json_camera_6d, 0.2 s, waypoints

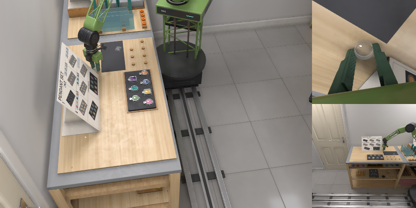R -359 -209 1986, 3 66 75, 79 44 -42, 33. Base. Camera 1359, -3 -66 -75
{"arm": {"position": [-0.359, -0.209, 1.986], "rotation": [0.608, -0.609, 0.510, 0.793, 0.441, -0.420], "gripper": 0.033}, "base": [0.000, 0.000, 0.000]}

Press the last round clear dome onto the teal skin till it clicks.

{"arm": {"position": [-0.359, -0.209, 1.986], "rotation": [0.608, -0.607, 0.511, 0.793, 0.441, -0.420], "gripper": 0.031}, "base": [0.000, 0.000, 0.000]}
